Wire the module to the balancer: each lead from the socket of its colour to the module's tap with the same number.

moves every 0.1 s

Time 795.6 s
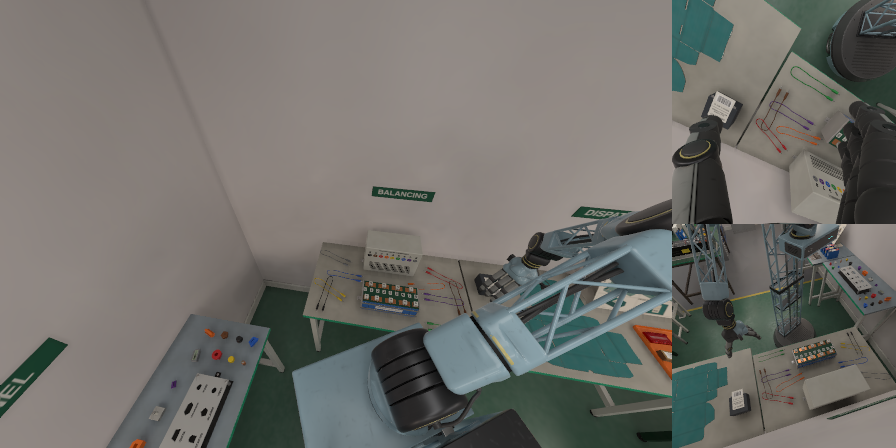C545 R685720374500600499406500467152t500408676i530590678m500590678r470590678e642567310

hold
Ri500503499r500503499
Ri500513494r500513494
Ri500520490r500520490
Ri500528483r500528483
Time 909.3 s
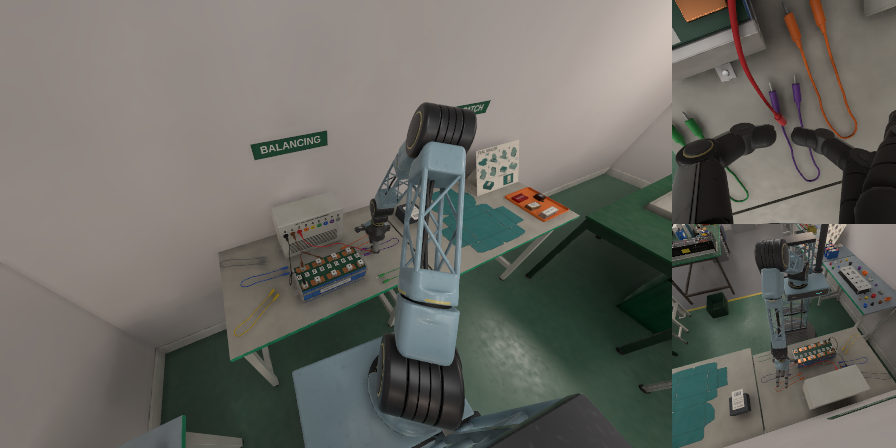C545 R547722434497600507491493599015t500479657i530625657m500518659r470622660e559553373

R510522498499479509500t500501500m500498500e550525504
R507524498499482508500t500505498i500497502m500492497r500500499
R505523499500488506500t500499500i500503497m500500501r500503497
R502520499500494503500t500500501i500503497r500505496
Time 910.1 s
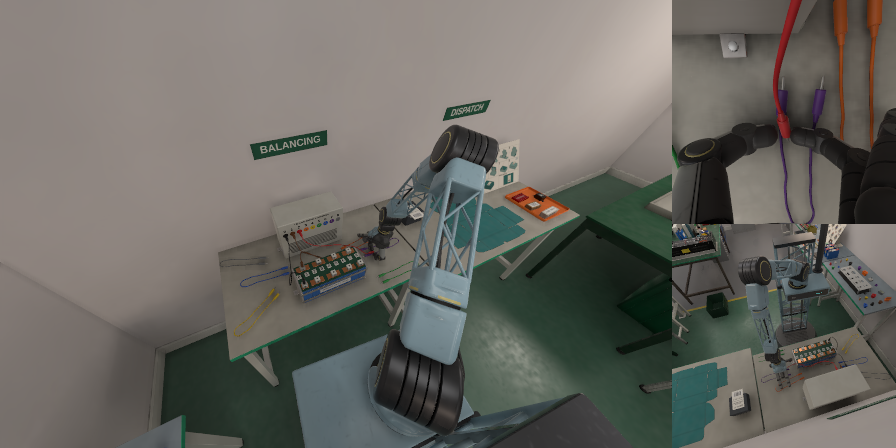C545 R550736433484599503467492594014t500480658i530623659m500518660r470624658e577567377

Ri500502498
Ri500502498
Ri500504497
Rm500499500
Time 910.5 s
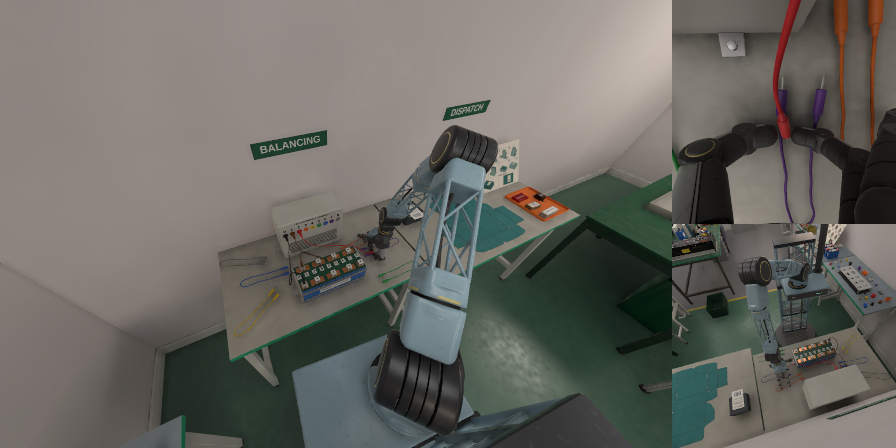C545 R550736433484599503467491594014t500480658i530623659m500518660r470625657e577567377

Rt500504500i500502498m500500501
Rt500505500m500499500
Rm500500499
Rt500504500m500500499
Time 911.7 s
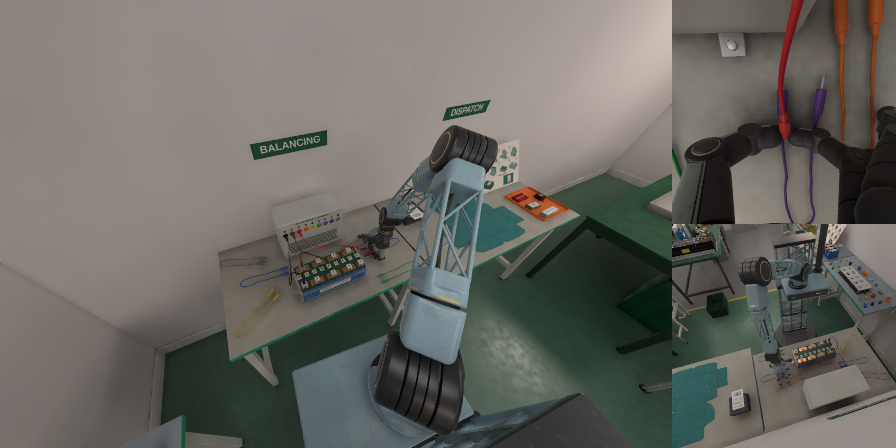C545 R550736433484599503467491594004t500487657i530615665m500514658r470615665e577567377

Ri500492505m500474483r500492505
Rt500517489i500492505r500492505
Ri500492505r500492505
R500500499i500492505r500492505
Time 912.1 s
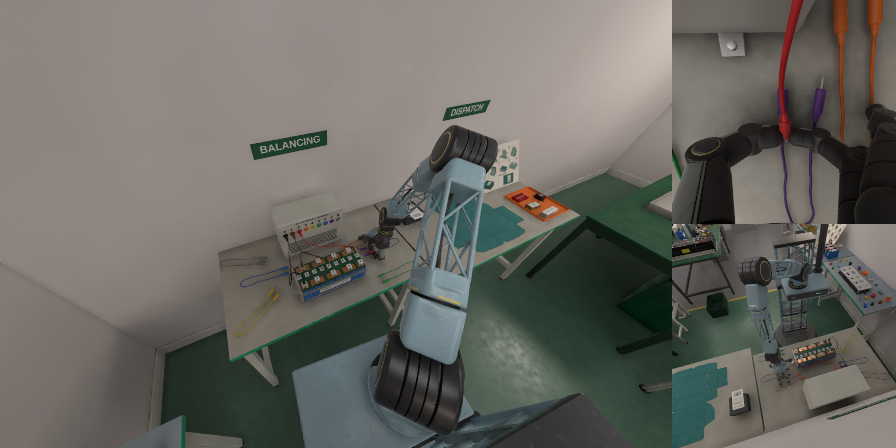C545 R550736433484599504467491594004t500487657i530605671m500514658r470608670e577567377

R500498499i500492504m500473483r500492505
R500494499i500495502r500494504
R502490496
R504489492i500497501r500498501
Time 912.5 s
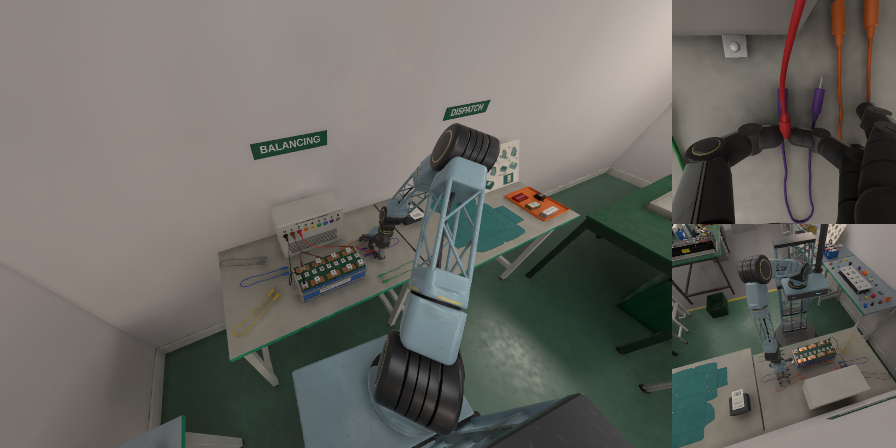C545 R550734433484599504467491594004t500487657i530598675m500514659r470602674e577565376

R508491485r500501499
R511496480
R513499479r500499500
R511503481
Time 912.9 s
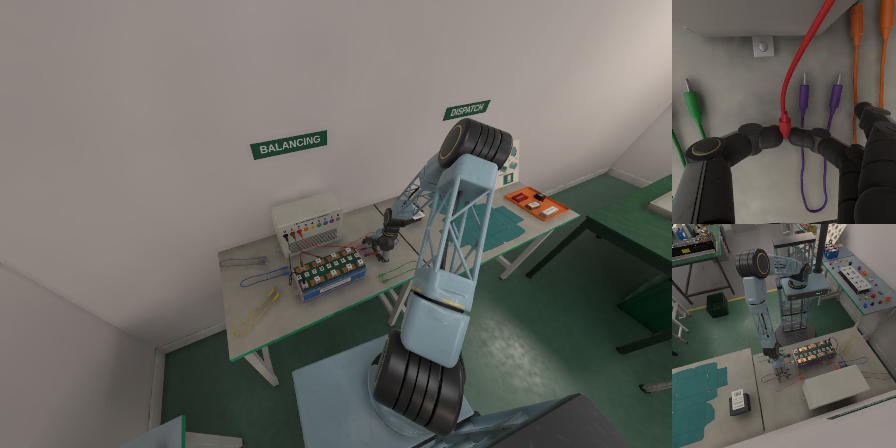C545 R554731426484599504467491594004t500487657i530595676m500514659r470602673e580561372

R507505486r500497502
R504507493r500496502
R501505497
R500503500r500499500
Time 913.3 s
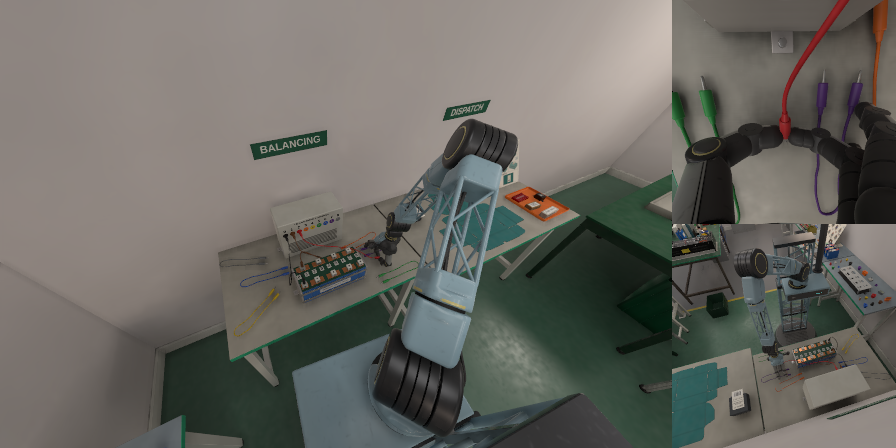C545 R556733422484599504467491594004t500487657i530596675m500514659r470597676e582562372

Rt500517489r500499500
hold
Ri500498501r500497501
hold
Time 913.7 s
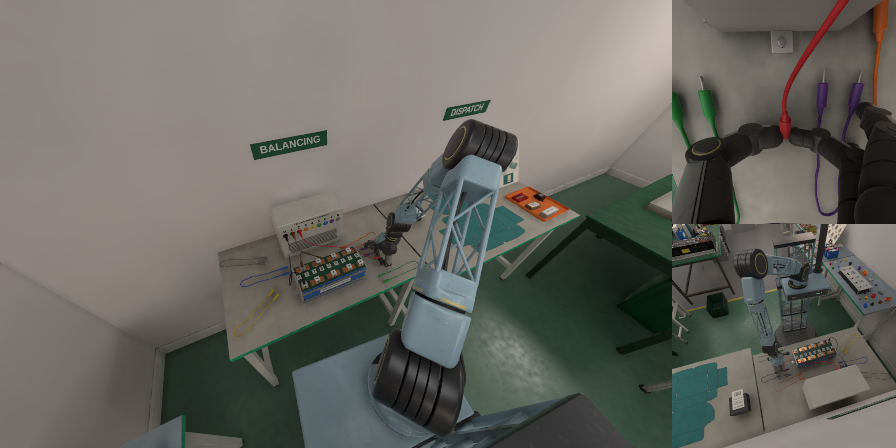C545 R556734422484599504467491594004t500487657i530596675m500514659r470596676e582562372

hold
Rt500513492i500504498m500478487r500505498
Rt500502497i500513493m500491495r500517491
Rt500492501i500518490m500503501r500521487
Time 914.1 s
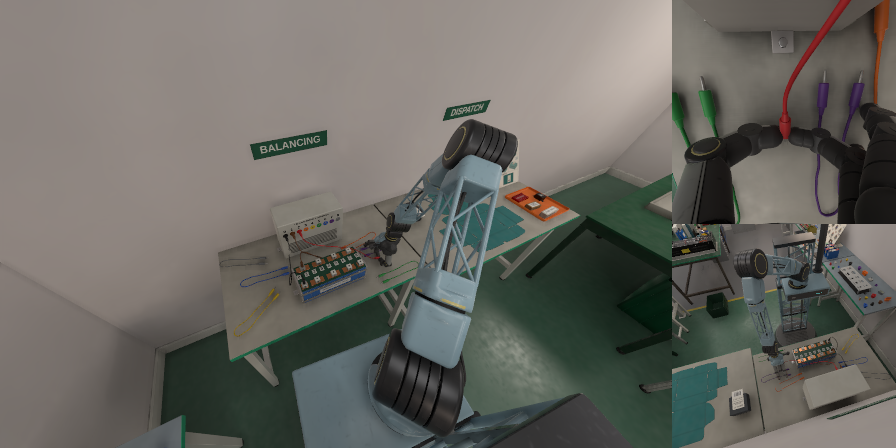C545 R556734422484599504467491594006t500486657i530604672m500514659r470605671e582562372

Rt500491501i500521486m500506501r500518488
Rt500491501i500517488m500507501r500514489
Rt500495501i500511491m500505501r500510492
Rt500498500m500501500
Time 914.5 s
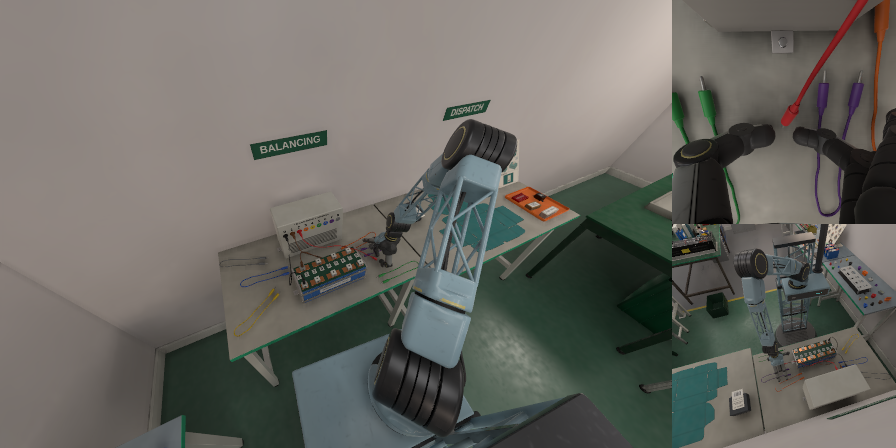C545 R556734422484599503467491594020t500477658i530623658m500521660r470623658e582562372

hold
hold
Rt500501500
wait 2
R500496500
R499490500
R497482504499498502500
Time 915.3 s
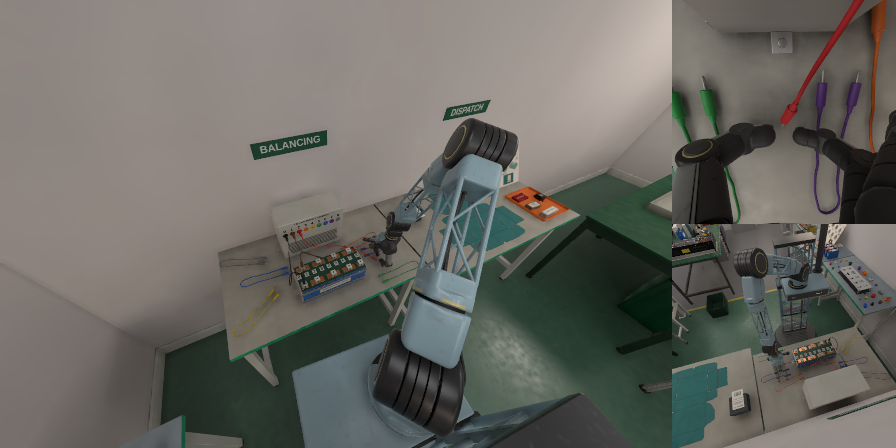C545 R556732422484599503467491594019t500478658i530625657m500520660r470624657e581561371

R494476510498495503500
R491474518497492504500
R487475522496490506500
R486481521496491506500
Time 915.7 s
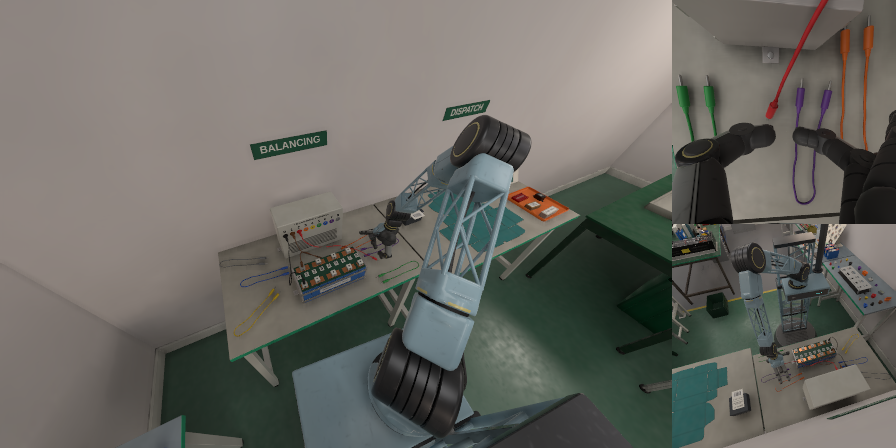C545 R552722428479598498458493590019t500478658i530625657m500520660r470624657e586559368

R490486517497493505500
R493492510499495503500
hold
hold
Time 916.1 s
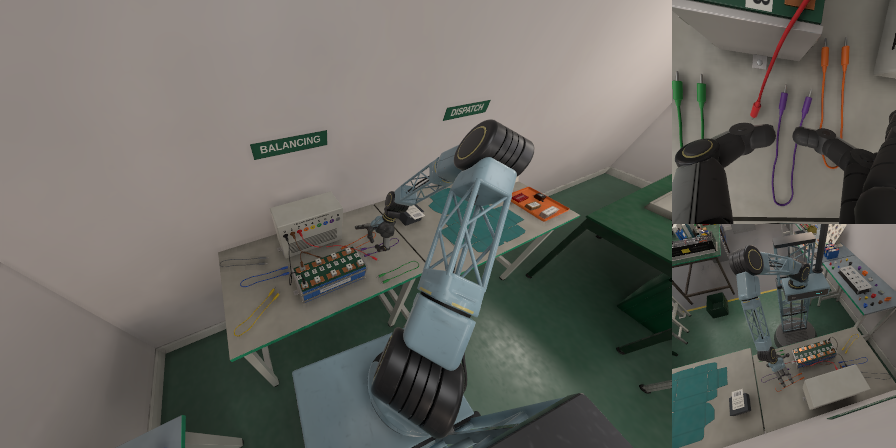C545 R549718432475597494452493587019t500478658i530625657m500520660r470624657e588562368

hold
hold
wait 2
R501500500
hold
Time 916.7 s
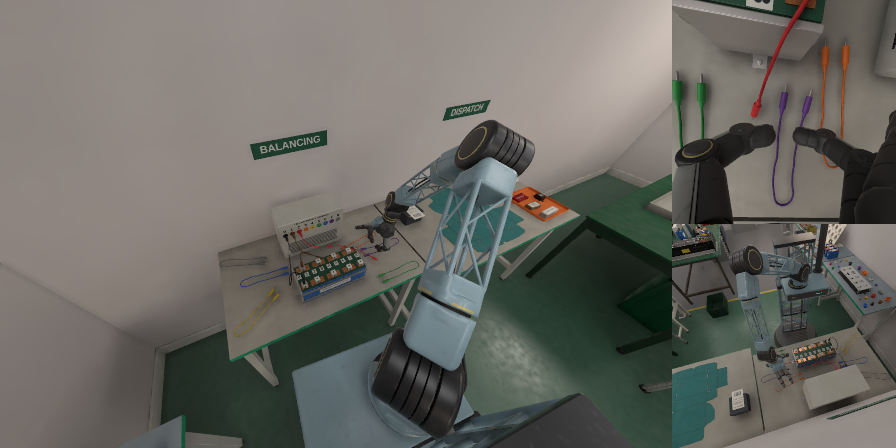C545 R549719432475597494452493587019t500478658i530625657m500520660r470624657e589562368

hold
hold
R501501494499507501500
R502502487499514502500
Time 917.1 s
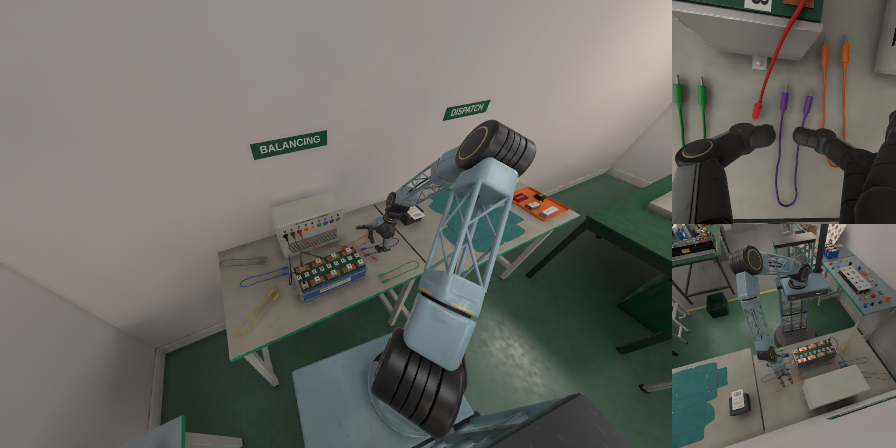C545 R550719431474596495457493590019t500478658i530625657m500520660r470624657e589561368

R503503479499523503500
R503504475499527504500
R503503477499526504500
R503502482499520503500
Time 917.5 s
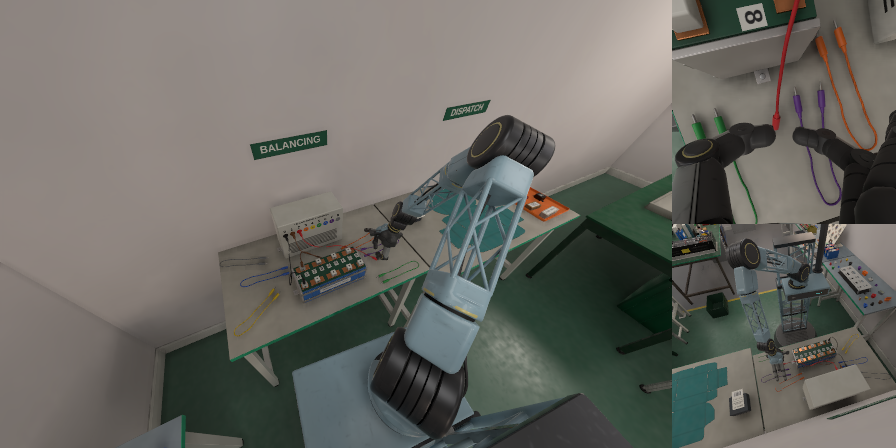C545 R550720423469595504491493599019t500478658i530625657m500520660r470624657e592557363

R502501491499511502500
R501501497
hold
hold
hold
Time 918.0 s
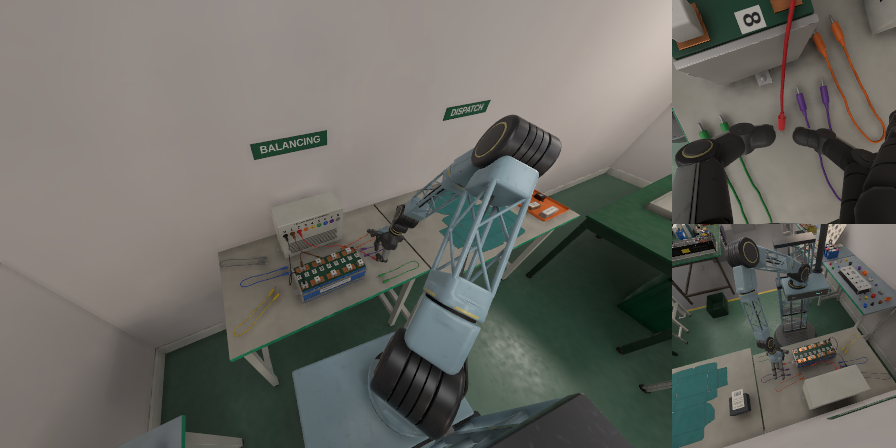C545 R551720421468595505497494600019t500478658i530625657m500520660r470624657e594557361

R498507500
R497514500500499500500
R495521501
R495523501500499499500
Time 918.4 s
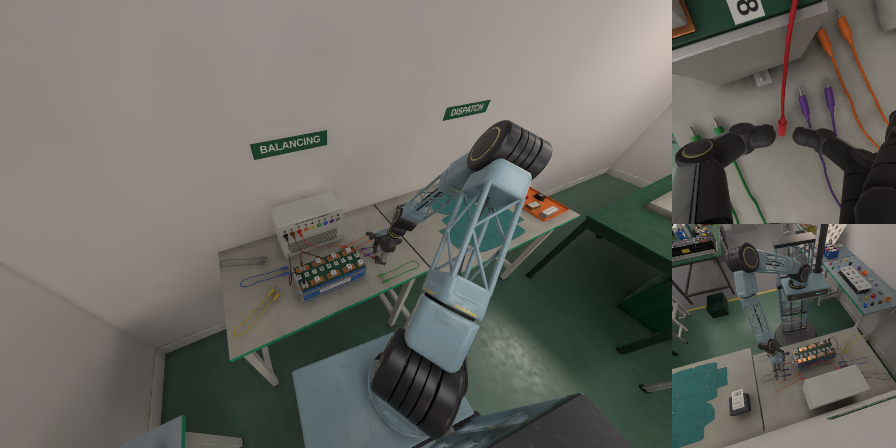C545 R550726421468595504496494600019t500478658i530625657m500520660r470624657e594560364

R496521501
R497516500
R499510500
R499506500
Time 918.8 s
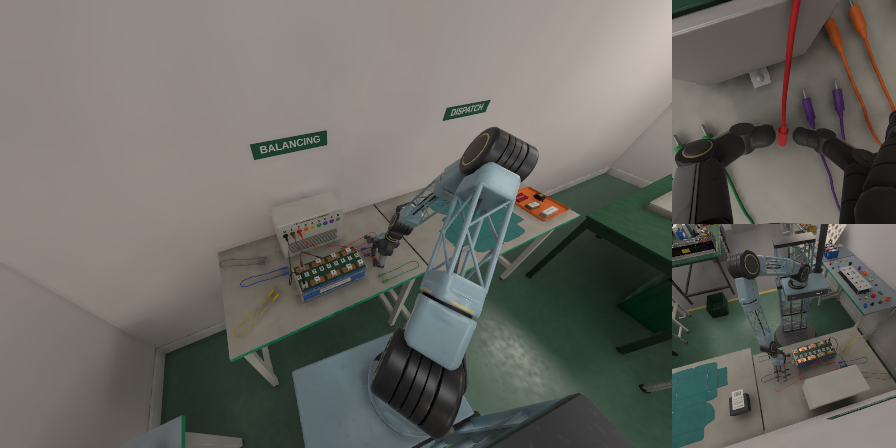C545 R549733421469595504495494600019t500478658i530625657m500520660r470624657e593565368

R499503500
hold
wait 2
Rt500501500m500498500
Rt500505500m500495500
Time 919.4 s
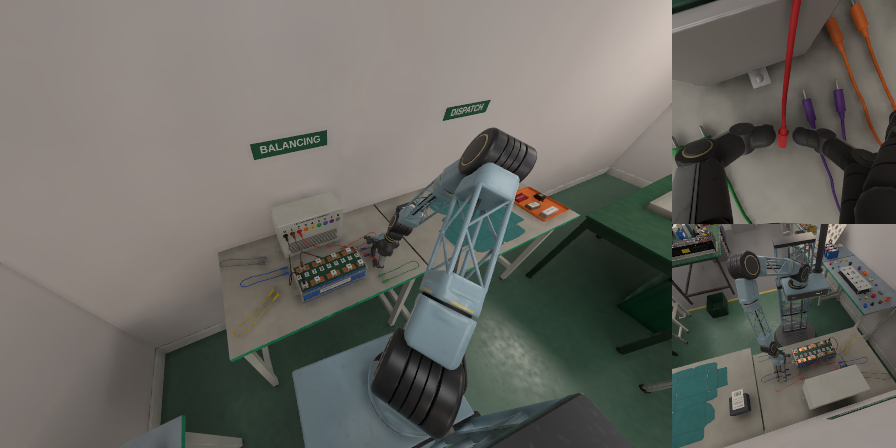C545 R548733421469595504495494600019t500478658i530625657m500520660r470624657e593566369

hold
Rm500495500
Rt500503500m500495500
Rt500499500m500499500
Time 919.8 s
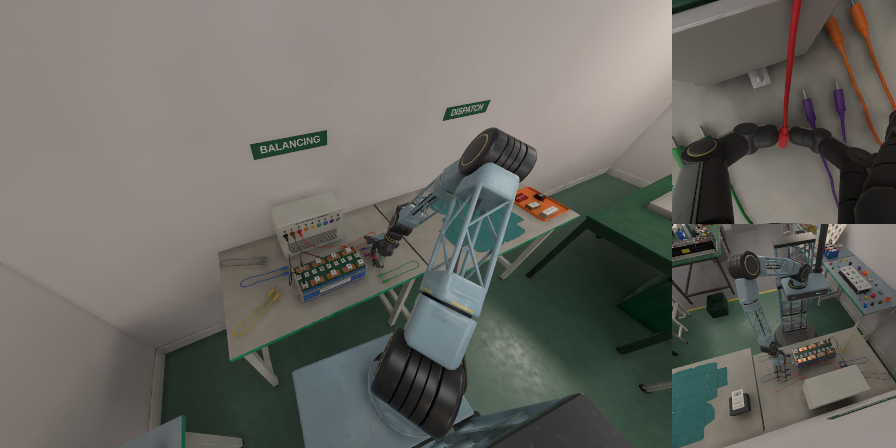C545 R548733421469595504495494600010t500482658i530625657m500515661r470624657e593566369

Rt500505496i500496503m500489493r500497503
Rt500512492i500493506m500479486r500493506
Rt500517489i500493506m500473481
Ri500492506m500475483r500492506
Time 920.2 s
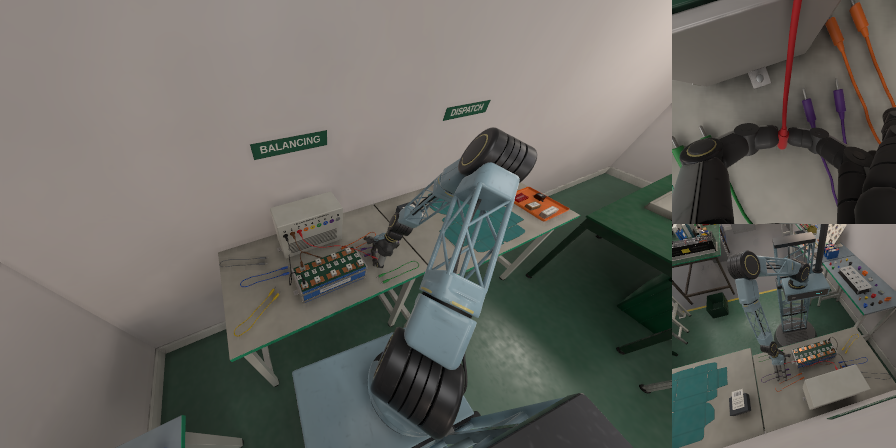C545 R548733421469595504495494600006t500483656i530619661m500512658r470619662e593566369

Rt500517490i500492506m500474483r500492506
Rt500517491i500492506r500492506
Ri500492505r500492505
Ri500492505r500492505
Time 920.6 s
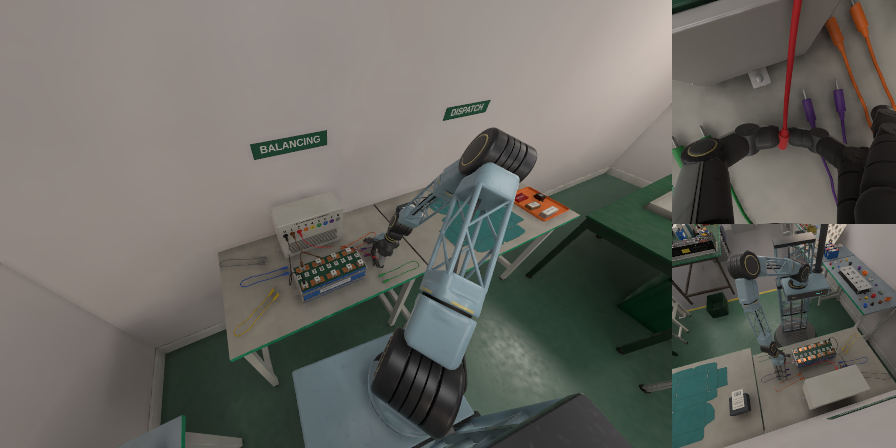C545 R548733421469595504495494600005t500484656i530610668m500513658r470610669e593566369

R500497500i500492505r500493505
R500493500i500492505r500492504
R498484500i500493504r500496502
R495474500r500500499
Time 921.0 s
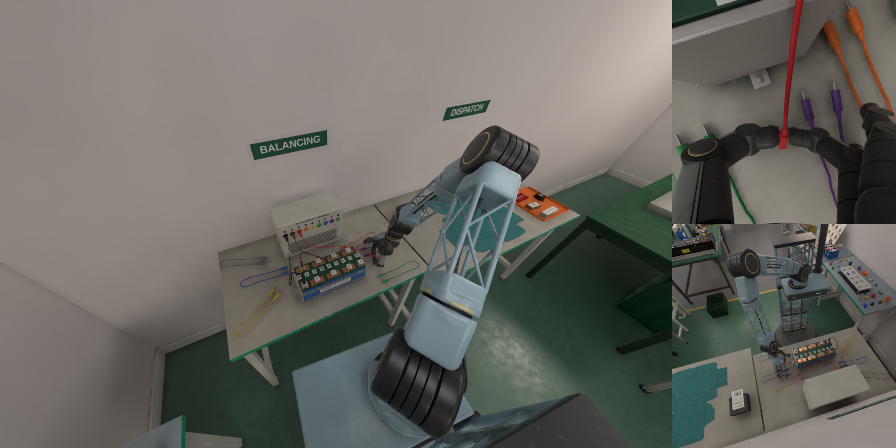C545 R548730421469595504495494600005t500484656i530600674m500513658r470600674e592564367

R489464500500501501500r500498501
R482455499
R473450496500502502500i500498500r500495502
R465448493499503503500
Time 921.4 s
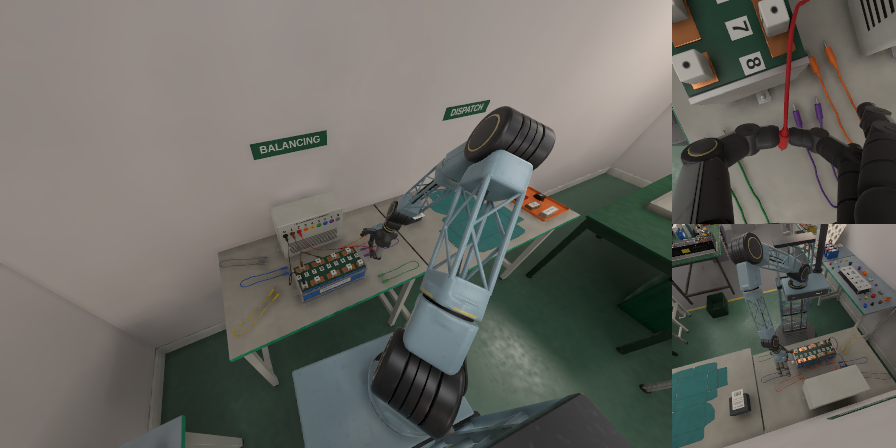C545 R541713421468595505497493600005t500484656i530598675m500513658r470598675e587551360

R460452486499503505500i500498501r500497501
R458457480499504507500
R456464472500505510500
R454471466500505514500
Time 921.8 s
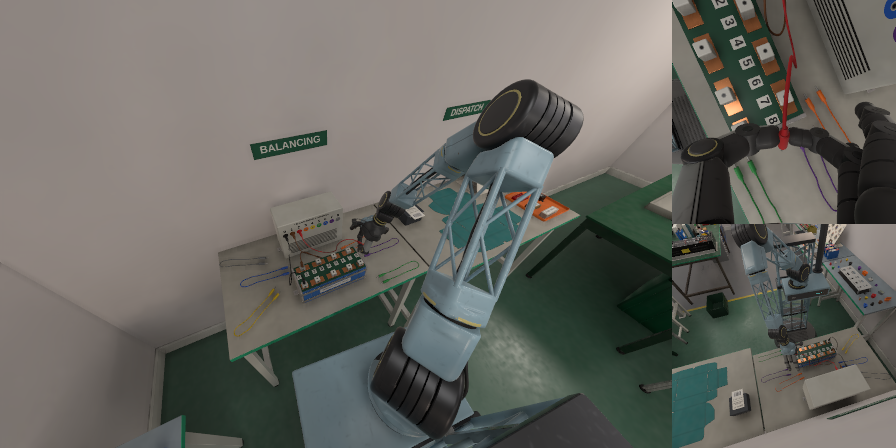C545 R525696413461592507503494600005t500484656i530596676m500513658r470596676e583538349

R455479463500505516500
R458486463501505518500
R461492464501505519500
R467495468501504518500
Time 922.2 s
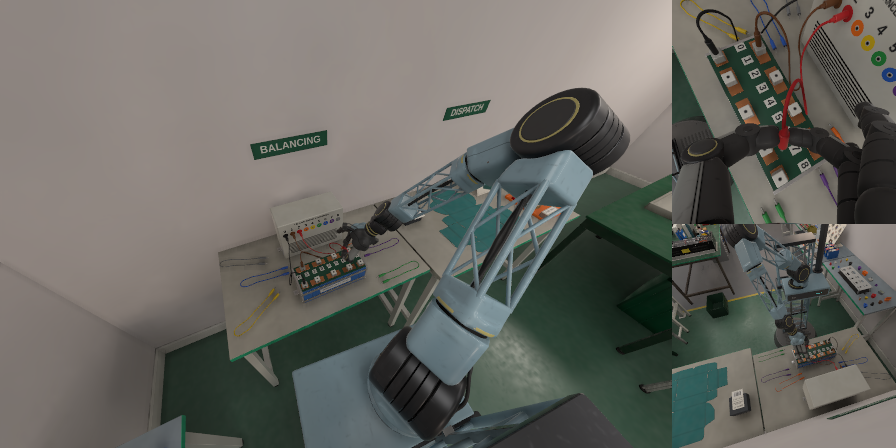C545 R507689398443581511512494599005t500484656i530596676m500513658r470596676e600543343

R472496474501503517500
R473497477501503516500
R475498479500503515500
R478498481500502514500
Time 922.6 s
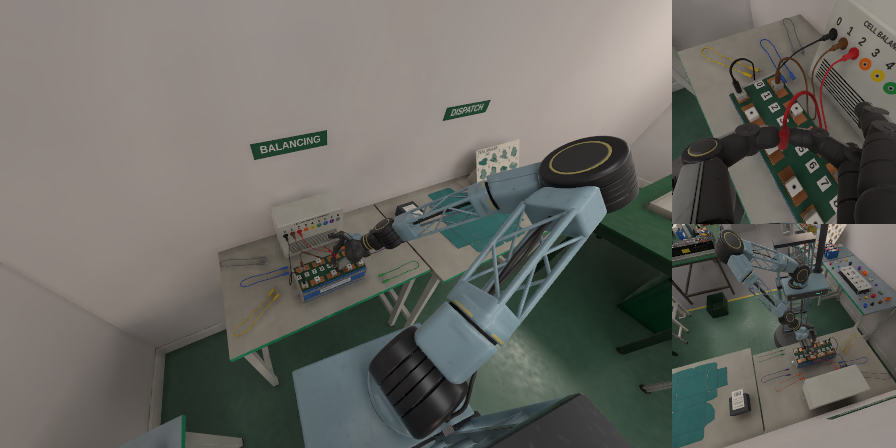C545 R495687389428568515517496598005t500484656i530596676m500513658r470596676e621562341

R478498482501502514500
R479498483501502514500
R480500484501502513500
R481503487501501512500
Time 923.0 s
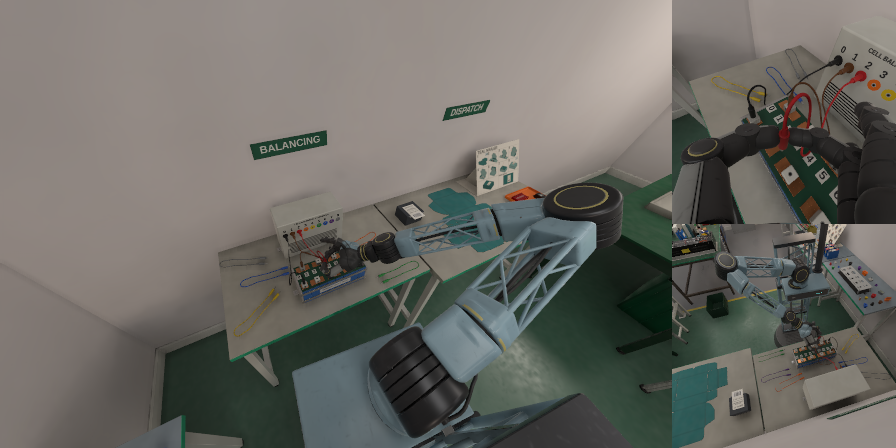C545 R486686382417554518520498598005t500484656i530596676m500513658r470596676e637588341

R481505488501501511500
R486510491500501509500
R490513493500501506500
R495514497
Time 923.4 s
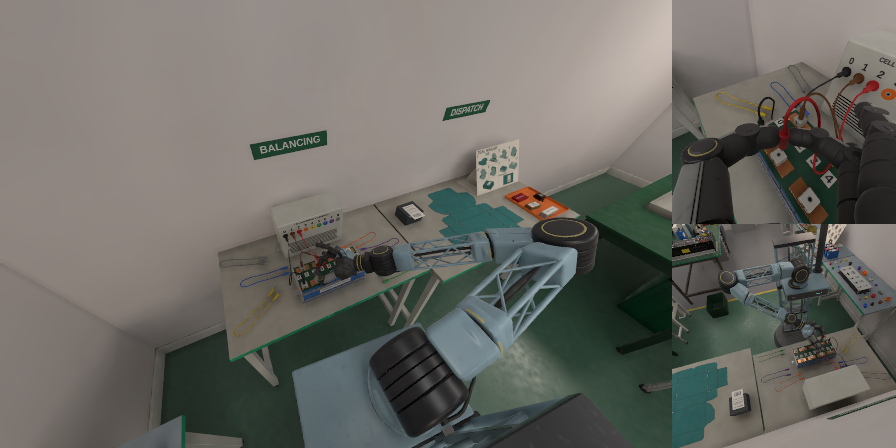C545 R480690378412543519521500598005t500484656i530596676m500513658r470596676e644612341

R499510499
R500506500
R500502500
hold
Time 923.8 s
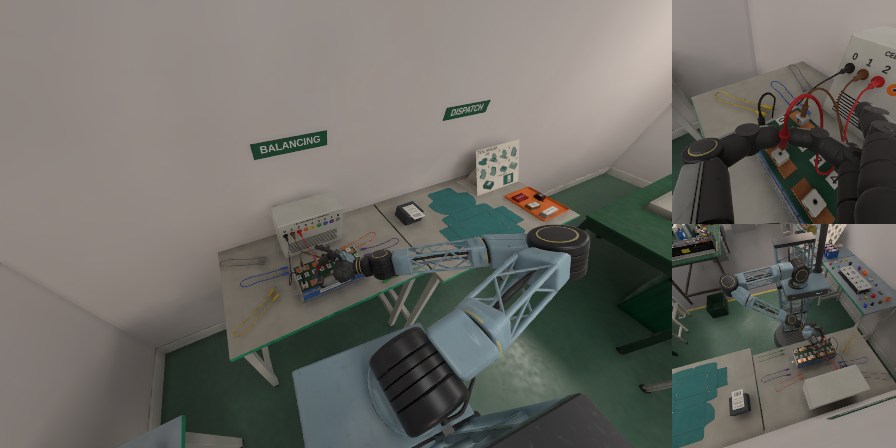C545 R480692378411542520522500598005t500484656i530596676m500513658r470596676e644616341

hold
R498504499
R497509499501500500500
R495513499
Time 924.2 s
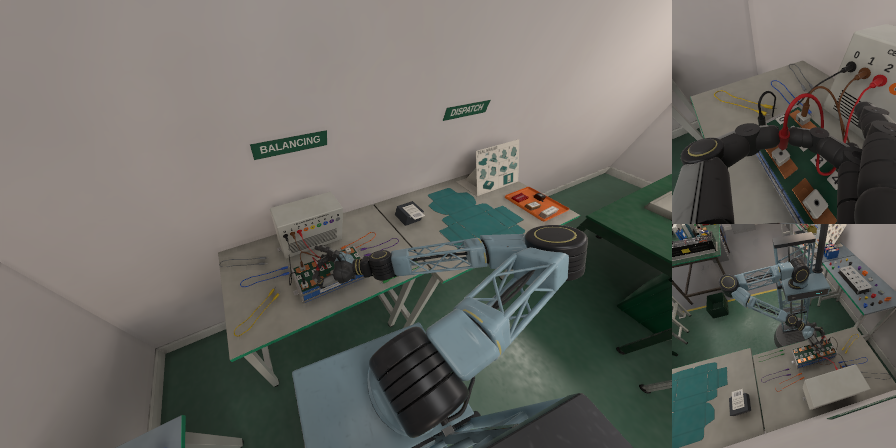C545 R479694378411542520522500598005t500484656i530596676m500513658r470596676e644618342

R496514500
R497514500
R499512500
R499508499
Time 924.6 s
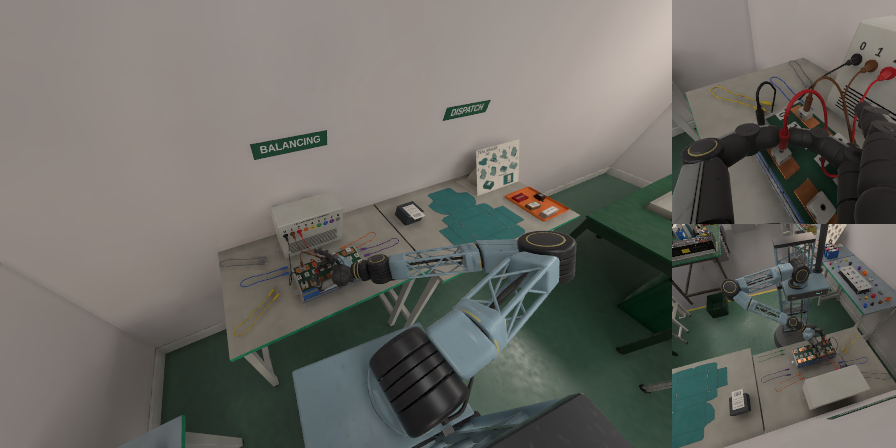C545 R478699378411542520522499598005t500484656i530596676m500513658r470597675e643624343

R499506499
hold
hold
hold
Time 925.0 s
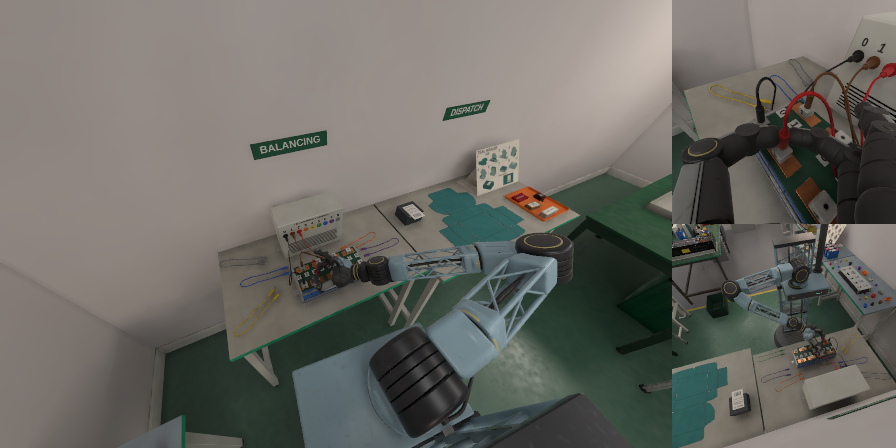C545 R478701378412542520522499598005t500485656i530596676m500513658r470598675e643626343

hold
R499504500
R499506500
R499508500
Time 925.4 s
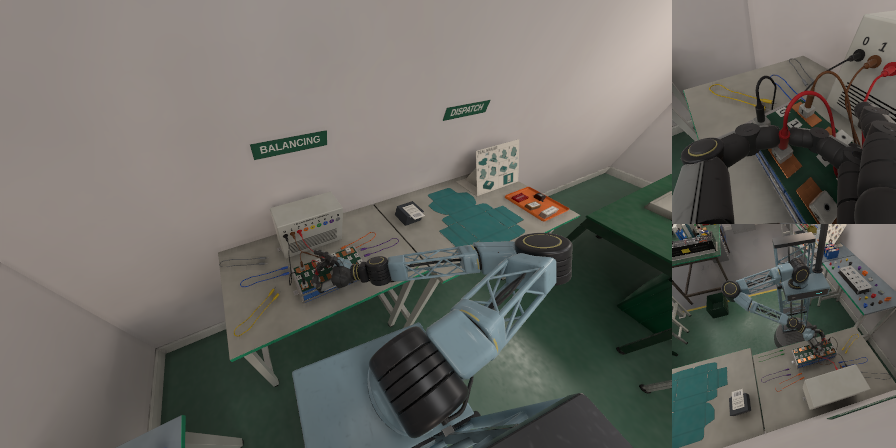C545 R478701378412542520522499598005t500485656i530596676m500513658r470598675e643626343

R499509500
R499509500
R499511501
R499510501499500500500
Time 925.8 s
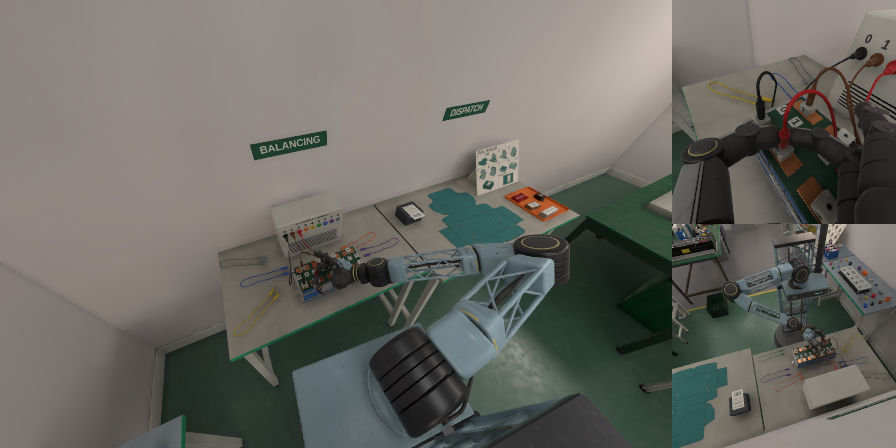C545 R478703378412542521521497598005t500485656i530596676m500513658r470599674e643628344

hold
hold
hold
R499506501t500508496m500485492r500498501
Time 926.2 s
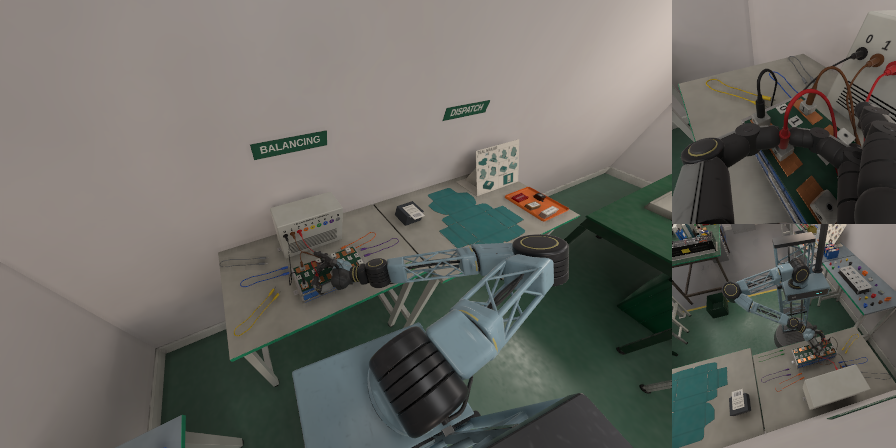C545 R478703378412543522522495598005t500485656i530596676m500513658r470599674e643628344

R499504501t500501500m500499500r500501500
R499503501t500499500m500499500r500500501
R499502502m500499500r500499500
R499501502t500499499m500499499r500499500
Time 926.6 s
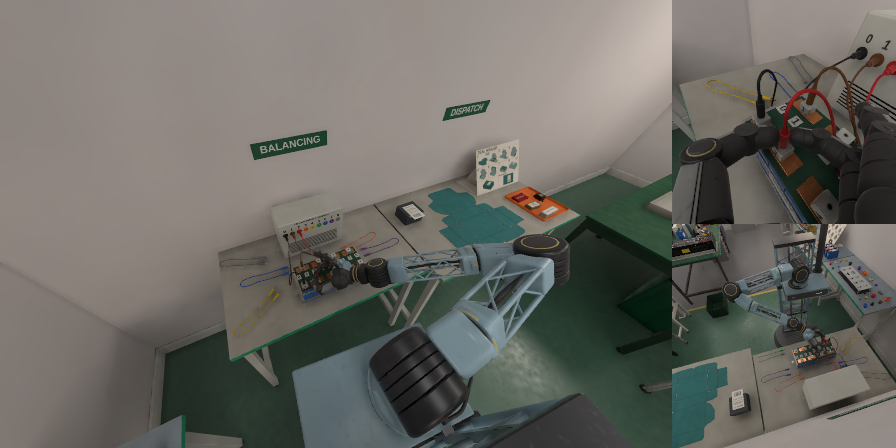C545 R478703378412543521522496598009t500483656i530596676m500515659r470599674e643628344

R500499501t500499499m500500499r500501499
R504497500497500499500t500496499m500503499r500499500
R509494498497500497500
R512491496497499493500t500497500
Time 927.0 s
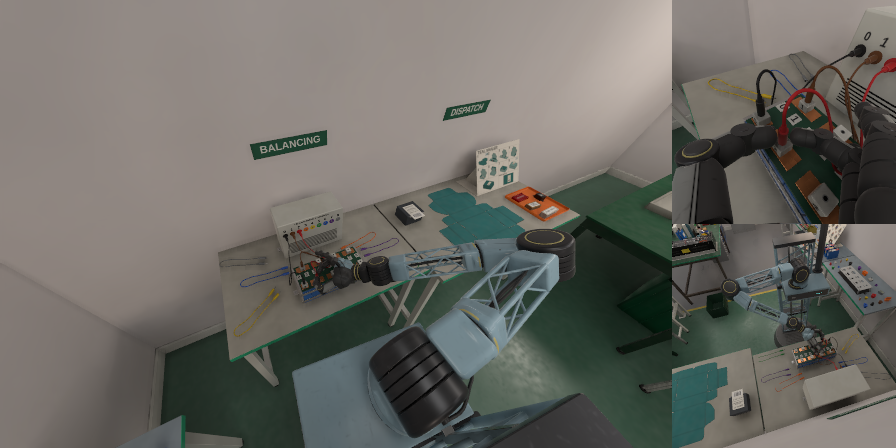C545 R480702377413546520522498598015t500480655i530596676m500517658r470598674e643623344

R511488494497499490500t500499501i500508496m500502501r500508496
R510487494498499488500i500517490r500517490
R507487495498499489500t500499501i500517490m500502501r500519489e475432509
R506487495498499489500t500499502i500516489r500517489e473436507
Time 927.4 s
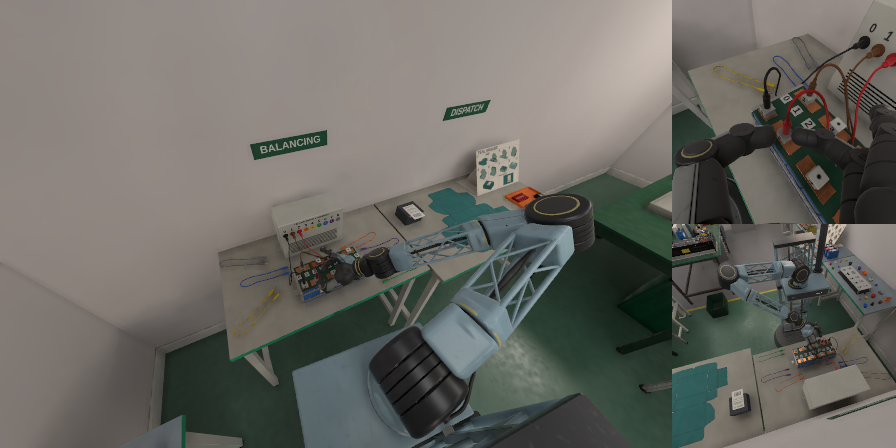C545 R484697375421559518520497598017t500479656i530612667m500519659r470616664e635596347

R504488496498499489500i500514490m500501501r500511492e468437506
R503490497498498489500i500510492r500506495e465439505
R502493498i500507494e475459502
Rr500502498e489482501
